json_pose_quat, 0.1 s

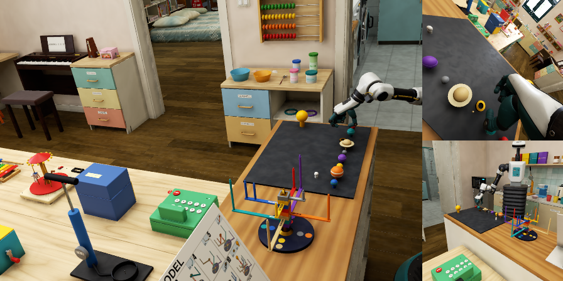R 424 -357 75, 0 0 -100, 96 -27 0, 24, tips 16 19 108, 17 72 107, 6 44 74, -10 40 65, -21 40 59. Base. Camera 1012 1135 894, -1 -89 -46, -99 8 -13
{"arm": {"position": [0.424, -0.357, 0.075], "rotation": [0.001, -0.796, -0.605, 0.001], "gripper": 0.024, "thumb": [0.016, 0.019, 0.108], "index": [0.017, 0.072, 0.107], "middle": [0.006, 0.044, 0.074], "ring": [-0.010, 0.040, 0.065], "little": [-0.021, 0.040, 0.059]}, "base": [0.000, 0.000, 0.000]}

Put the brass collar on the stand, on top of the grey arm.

{"arm": {"position": [0.424, -0.357, 0.044], "rotation": [0.002, -0.794, -0.608, 0.000], "gripper": 0.027, "thumb": [0.017, 0.017, 0.107], "index": [0.017, 0.076, 0.108], "middle": [0.006, 0.043, 0.074], "ring": [-0.010, 0.040, 0.066], "little": [-0.021, 0.039, 0.060]}}
